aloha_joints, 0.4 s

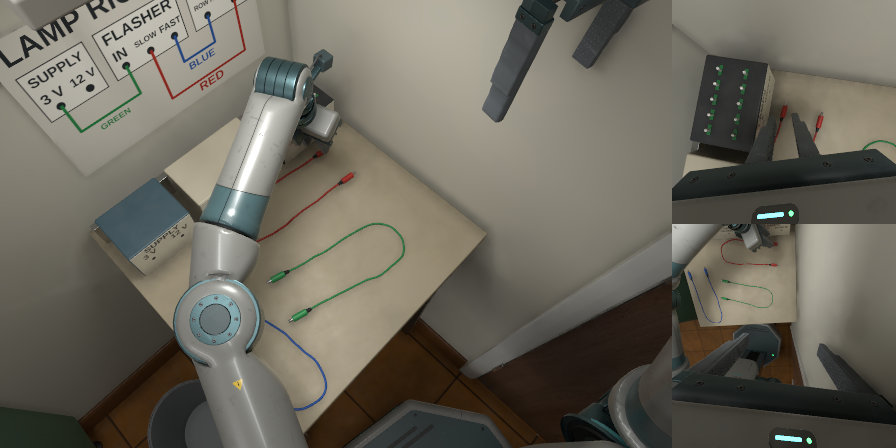R joints 168 -18 143 66 -157 -113 -26, 458 -249 440, 0 0 -100, 0 -100 0, 127. L joints 104 -4 -87 46 101 -81 -9, 761 -139 67, 17 -29 -94, -87 -49 -1, 30. Torso joints 444. Base. Camera 285 141 813, 37 -25 -90, -56 -83 1
[1.812, -0.076, -1.510, 0.799, 1.763, -1.421, -0.163, 0.23, 2.935, -0.306, 2.490, 1.152, -2.740, -1.974, -0.459, 1.00, 0.444, 0.000, 0.000, 0.000]

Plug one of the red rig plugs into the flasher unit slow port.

[1.748, -0.110, -1.503, 0.731, 1.748, -1.394, -0.266, 0.23, 2.935, -0.305, 2.489, 1.152, -2.741, -1.974, -0.459, 1.00, 0.444, 0.000, 0.000, 0.000]
